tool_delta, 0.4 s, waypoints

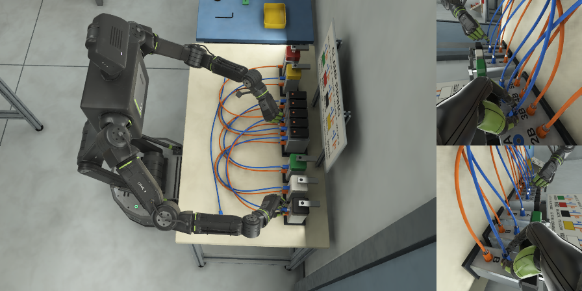R 228 1503 417, 72 70 -2, 4 0 100, 2, tips 15 34 124, 16 58 126, 7 45 63, -10 43 56, -22 42 51. L 247 1503 812, 73 68 -2, 4 -1 100, 3, tips 15 -30 125, 24 -52 125, 6 -45 63, -11 -43 56, -22 -42 51. Base. Camera 1607, -1 91 42, 100 1 0

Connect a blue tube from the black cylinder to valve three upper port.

R491501509500500500499t503523491i505476489r500500500l500500500 L490501509500500500497t503473490i498524487m500501500r500500500l500500500 B500500500
